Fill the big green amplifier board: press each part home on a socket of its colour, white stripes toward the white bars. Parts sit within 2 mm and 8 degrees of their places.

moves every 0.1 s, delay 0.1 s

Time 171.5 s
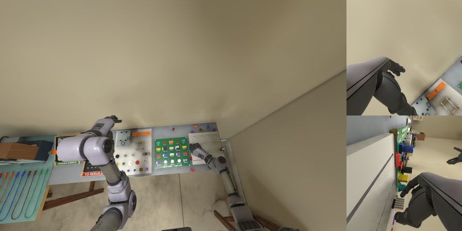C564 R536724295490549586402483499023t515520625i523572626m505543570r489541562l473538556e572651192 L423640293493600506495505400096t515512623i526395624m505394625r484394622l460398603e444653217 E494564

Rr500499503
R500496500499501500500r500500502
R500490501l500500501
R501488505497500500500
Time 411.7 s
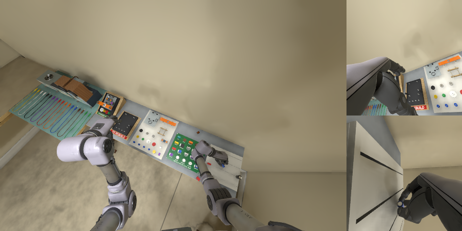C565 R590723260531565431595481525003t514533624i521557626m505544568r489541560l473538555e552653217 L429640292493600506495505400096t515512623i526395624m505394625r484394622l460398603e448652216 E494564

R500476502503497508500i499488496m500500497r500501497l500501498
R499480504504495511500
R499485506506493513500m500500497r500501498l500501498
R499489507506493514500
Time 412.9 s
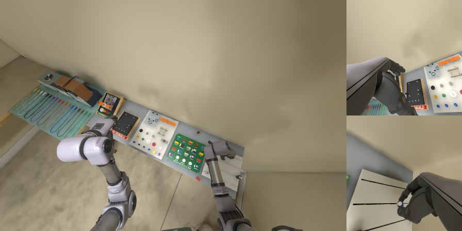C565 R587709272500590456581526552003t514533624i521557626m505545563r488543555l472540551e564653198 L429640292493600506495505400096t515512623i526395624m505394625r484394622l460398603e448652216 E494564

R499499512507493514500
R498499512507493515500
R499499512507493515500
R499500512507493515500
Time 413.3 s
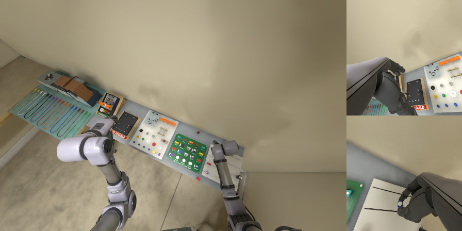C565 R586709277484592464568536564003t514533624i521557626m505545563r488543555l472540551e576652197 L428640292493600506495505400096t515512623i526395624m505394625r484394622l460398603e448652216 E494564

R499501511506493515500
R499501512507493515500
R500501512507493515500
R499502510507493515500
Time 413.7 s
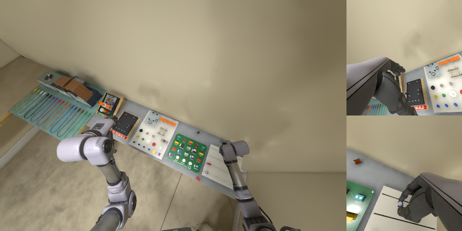C565 R585709283467590471551543574003t514533624i521557626m505545563r488543555l472540551e589648197 L429640292493600506495505400096t515512623i526395624m505394625r484394622l460398603e448652216 E494564

R500503509507493515500
R500503507506493514500
R501505506506494513500
R501507504505496511500
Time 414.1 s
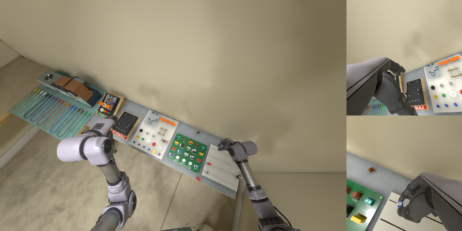C565 R584710286453584474534545582003t514533624i521557626m505545563r488543555l472540551e599644197 L429640292493600506495505400096t515512623i526395624m505394625r484394622l460398603e448652216 E494564

R501507502504497507500
R501504501502499503500t504512496
hold
R500500500
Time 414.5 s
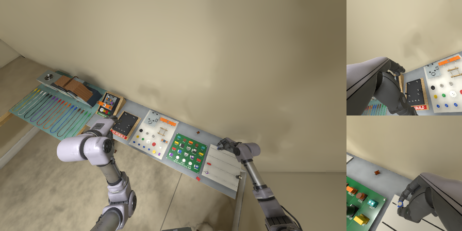C565 R584712288445580476525544586003t514533624i521558626m505545563r488543555l472540551e603642198 L428640292493600506495505400096t515512623i526395624m505394625r484394622l460398603e448652216 E494564

hold
hold
hold
R499501500
hold
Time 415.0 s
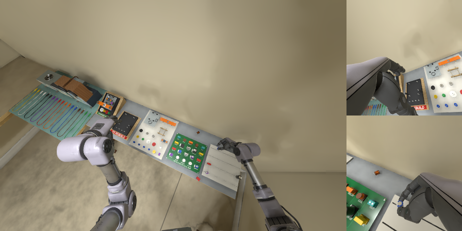C565 R584712288445580476525544586003t515533624i521558626m505545563r488543555l472540551e603642198 L429640292493600506495505400096t515512623i526395624m505394625r484394622l460398603e448652216 E494564

hold
hold
B500503496
B501511486
R499500499 B502523473
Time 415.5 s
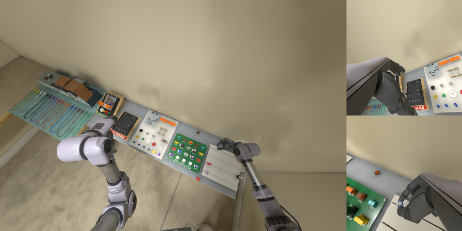C565 R584712287445580476526544586003t515533624i521558626m505545563r488543555l472540551e601642196 L429640293493600506494505400096t515512623i526395624m505394625r484394622l460398603e447652217 E494564

B502534459
B503544447
B504551438
B505556432
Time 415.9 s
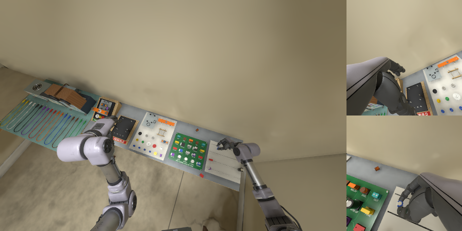C564 R585711290444580477528544585003t515533624i521558626m505545563r488543555l472540551e601641200 L430639300493600506492505400096t515512623i526395624m505394625r484394622l460398603e448651223 E494564

B506558429
B506558429
B506555432
B505550439
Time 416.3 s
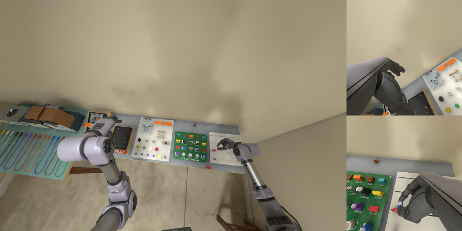C564 R585712286444580478528544585003t515533624i521558626m505545563r488543555l472540551e601642196 L430639296493600506492505400096t515512623i526395624m505394625r484394622l460398603e448652220 E494564

B504543448
Rt502511497i499488495 B502533459
B501523471
B501511486
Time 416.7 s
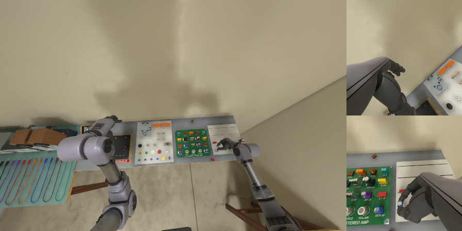C564 R582709290444580476526544586004t515533624i521557626m505545563r488543555l472540551e601638200 L427636296493600506494505400096t515512623i526395624m505394625r484394622l460398603e447648220 E494564

hold
hold
hold
hold
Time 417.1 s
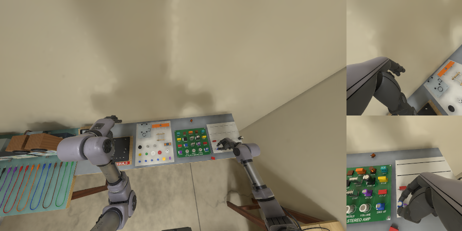C563 R581716287444580477527544586004t514533624i521557626m505545563r488543555l472540551e598646197 L426643294493600506493505400096t515512623i526395624m505394625r484394622l460398603e444655218 E494564

hold
R500499500
R500495502502500501500
R500492505504500501500
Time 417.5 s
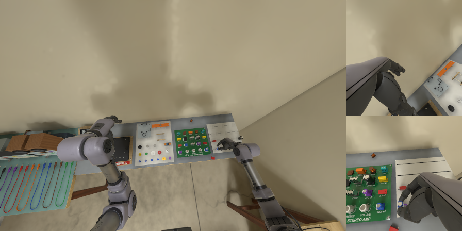C563 R580715287444580477527543586004t514533624i521557626m505545563r488543555l472540551e598645197 L426643294493600506493505400096t515512623i526395624m505394625r484394622l460398603e444655218 E494564

R501493512506500502500
R500495521508499503500
R501497529510499503500
R501499534511500503500
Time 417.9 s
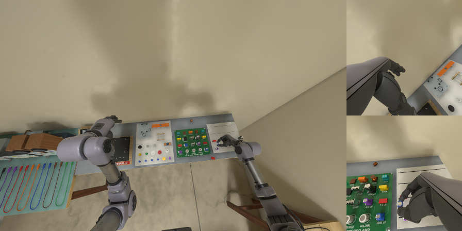C563 R581713296441580487525533591004t514533624i521557626m505545563r488543555l472540551e599645200 L426643294493600506493505400096t515512623i526395624m505394625r484394622l460398603e444655218 E494564

R501502537512500503500
R501505537512499504500
R500509531511499503500
R501513522509500502500
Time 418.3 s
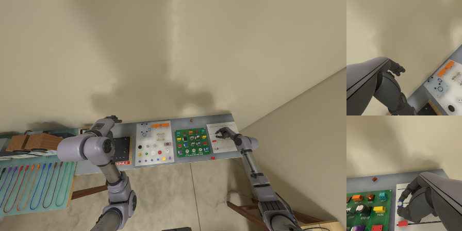C563 R581715312437578500522518596004t514533624i521557626m505545563r488543555l472540551e596648211 L426643294493600506493506400096t515512623i526395624m505394625r484394622l460398603e444655218 E494564

R500519512506500502500
R500522506504500501500
R500520502
R500515500
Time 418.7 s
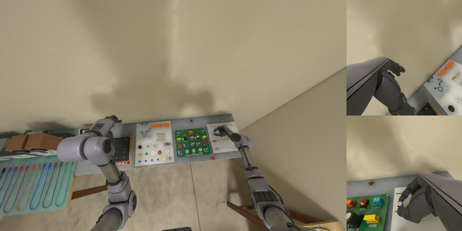C563 R581722316436576505521512597004t514533624i521557626m505545563r488543555l472540551e593649216 L426643294493600506493505400096t515512623i526395624m505394625r484394622l460398603e444655218 E494564

R500508500
R500502500
hold
hold
hold
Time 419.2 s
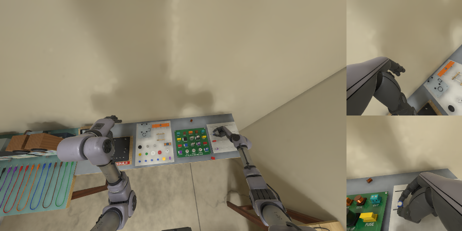C563 R581725316436577505522512597004t514533624i521557626m505545563r488543555l472540551e591649219 L426643294493600506493505400096t515512623i526395624m505394625r484394622l460398603e444655218 E494564

hold
R501500501
R502500501
hold
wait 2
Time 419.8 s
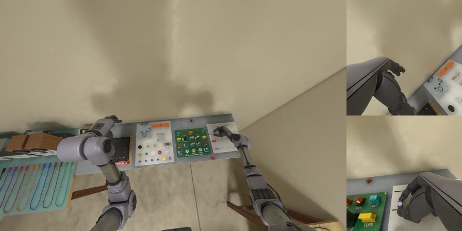C563 R582725316436577505522512597004t514533624i521557626m505545563r488543555l472540551e591649219 L426643294493600506493505400096t515512623i526395624m505394625r484394622l460398603e444655218 E494564

R499501501498501499500
R499503502496501499500
R499503501
R501503500
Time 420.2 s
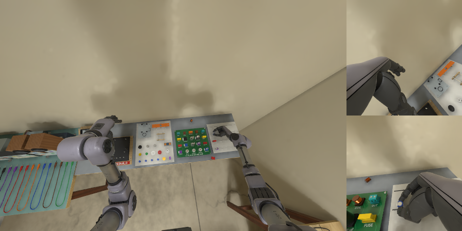C563 R581726316436577503523515596004t514533624i521557626m505545563r488543555l472540551e590650220 L426643294493600506493505400096t515512623i526395624m505394625r484394622l460398603e444655218 E494564

R501503499499500500500
R500502501
R500501501
hold
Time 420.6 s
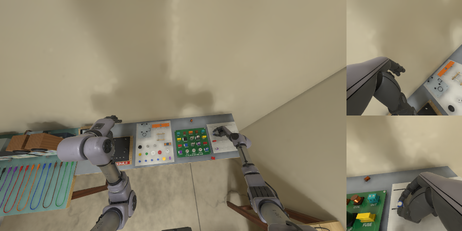C563 R582727316436577502523516596004t514533624i521557626m505545563r488543555l472540551e590650221 L426643294493600506493505400096t515512623i526395624m505394625r484394622l460398603e444655218 E494564

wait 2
R500501500t504512497i499489496
R500502500
R500502500
hold
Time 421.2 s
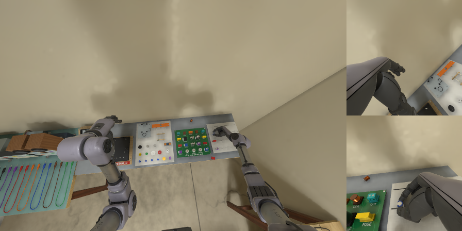C563 R582728316436577502523516596004t515533624i521557626m505545563r488543555l472540551e589650222 L426643294493600506493505400096t515512623i526395624m505394625r484394622l460398603e444655218 E494564

hold
Rt501509497i499491497
Rt501503499i500497499
Rt500499500i500501500
hold
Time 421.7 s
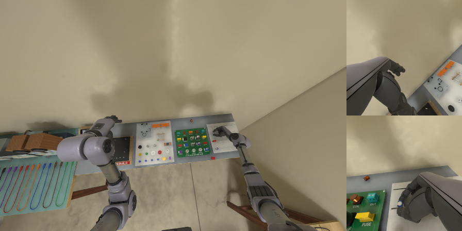C563 R582728316436577502523516596004t515532624i521558626m505545563r488543555l472540551e589650222 L426643294493600506493505400096t515512623i526395624m505394625r484394622l460398603e444655218 E494564

Rt500499500i500501500
hold
Rt500497500i500503500
Rt500495500i500506500m500499503r500499503l500499502
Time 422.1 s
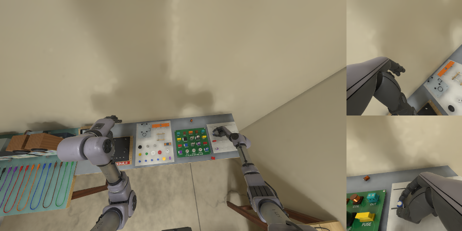C563 R582728316436577502523516596007t515530625i522560626m505545563r488543555l472540551e589650222 L426643294493600506493505400096t515512623i526395624m505394625r484394622l460398603e444655218 E494564

Rt500497500m500499507r500499505l501498505
Rt500499500m500498507r500499505l501498505
R500499500t500501500m500500506r500499506l500499505
R499493500500500499500m500500504r500499505l500500504
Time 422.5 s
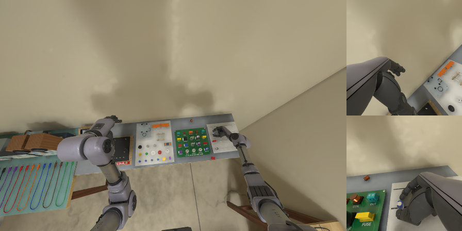C563 R582728316436577502523516596013t515527625i522565626m505543569r488542560l473538555e589650222 L426643294493600506493505400096t515512623i526395624m505394625r484394622l460398603e444655218 E494564

R500486499500500498500m500501503r500499504
R499483497501499494500m500500502
R499484493501497489500
R497488488502497486500
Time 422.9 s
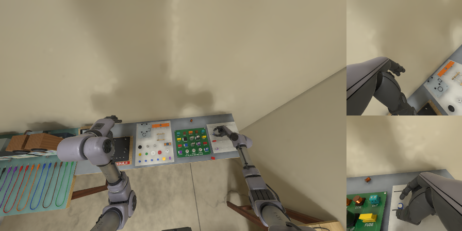C563 R582723316440580502523515596012t515527625i522565626m505544573r489540565l473538559e590650217 L426643294493600506493505400096t515512623i526395624m505394625r484394622l460398603e444655218 E494564

R497491484502497484500
R496493480502497483500
R497495479502497482500
R497496477502496482500
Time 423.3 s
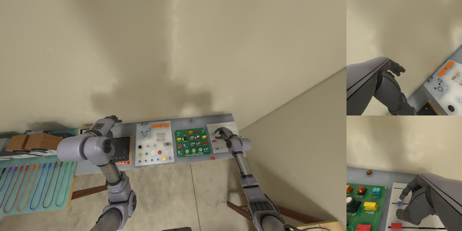C563 R581719309461592502521507598012t515528625i522565626m505543574r489540566l473538559e587652206 L426643294493600506493505400096t515512623i526395624m505394625r484394622l460398603e444655218 E494564

R497497476502496482500
R497498475502497482500
R497499474502497483500
R497500474502497483500
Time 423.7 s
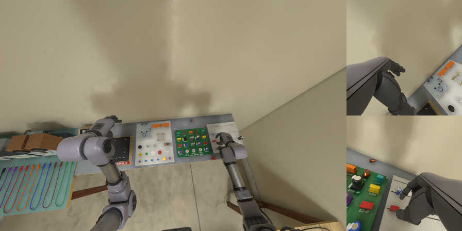C563 R581717298488599503517499599012t515528625i522565626m505543574r489540566l473538559e578653193 L426643294493600506493505400096t515512623i526395624m505394625r484394622l460398603e444655218 E494564

R497500474502496482500
R497501473502496482500
R498502473502497482500
R498502473502497482500
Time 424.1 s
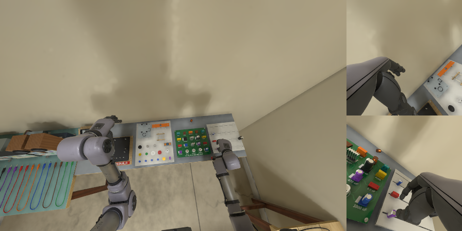C563 R581717287514599506510493599012t515528625i522565626m505543574r489540566l473538559e568652181 L426643294493600506493505400096t515512623i526395624m505394625r484394622l460398603e444655218 E494564

R497502474502497482500
R497502474502497482500
R497503476502496482500
R498503477502496482500
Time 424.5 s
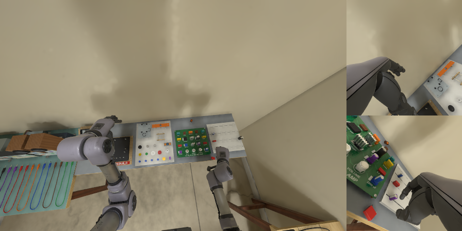C563 R580717275540591510503488599012t515528625i522565626m505543574r489540566l473538559e559649171 L426643294493600506493505400096t515512623i526395624m505394625r484394622l460398603e444655218 E494564

R498504478502497482500
R498504481502497483500
R499505485502496484500
R499507489502496485500
